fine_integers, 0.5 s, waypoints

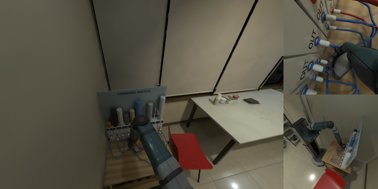R 629 180 828, 55 62 -56, -8 -63 -77, 0, tips 17 35 107, 19 50 109, 6 45 63. Camera 26 158 1775, 83 -16 -54, -19 -98 0
62931,18021,82770,-22033,4007,-6154,0,1743,3532,10681,1921,5000,10884,647,4480,6260

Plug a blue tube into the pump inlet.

63169,18649,82976,-22047,3816,-6063,1071,1797,2844,10580,1795,6669,10729,651,4376,7325
